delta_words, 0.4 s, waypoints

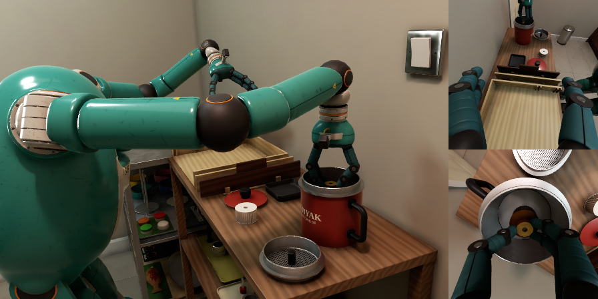R 219 350 785, 0 100 0, -89 0 45, 18, tips 0 -17 145, 12 19 146, -12 17 146. L 16 206 1242, 32 56 -76, -92 -2 -40, 126, tips 0 75 145, 12 -74 147, -12 -74 147. Camera 479, -2 31 95, 100 7 0

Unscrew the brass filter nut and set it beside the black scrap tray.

R right 0 ccw 34 close 15t500517493i500486495m500489496 L down 1 tipaway 0
